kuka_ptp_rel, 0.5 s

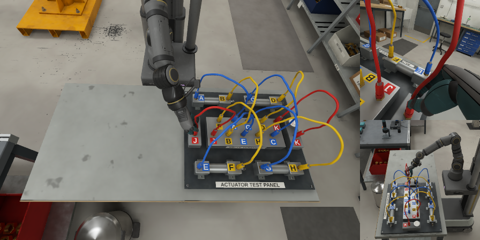R joints 18 8 28 112 42 25 -18, 510 163 925, -4 50 -87, 100 6 0, 0, tips 13 29 105, 15 43 106, 6 38 53. Torso joints 429. Base. Camera 753 80 1482, -45 4 -89, -2 100 5

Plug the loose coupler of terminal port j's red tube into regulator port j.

PTP_REL {A1 -0.03, A2 0.11, A3 -0.02, A4 -0.07, A5 -0.09, A6 -0.02, A7 0.06}
GRIP(11.1)
SET_thumb({thumb_x -1.6, thumb_y -23.4, thumb_z 4.9})
SET_index({index_x -3.8, index_y 30.3, index_z 6.2})
SET_middle({middle_x 0.0, middle_y -1.2, middle_z 7.0})
